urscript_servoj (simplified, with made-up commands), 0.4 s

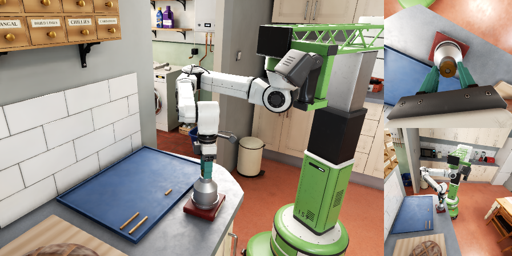R joints 61 95 -96 126 -89 83 -95, 658 -1 160, 0 0 -100, 36 93 0, 46. Torso joints 507. Base. Camera 1120 692 689, -46 -79 -40, -87 50 1
servoj([1.0706, 1.6581, -1.6678, 2.1963, -1.5567, 1.4404, -1.6498])
rq_move(129)
set_torso([0.507])
set_base([0.000, 0.000, 0.0000])

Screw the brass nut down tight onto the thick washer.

servoj([1.0709, 1.6582, -1.6681, 2.1967, -1.5566, 1.4402, -1.6426])
rq_move(235)
set_base([0.000, 0.000, -0.0002])
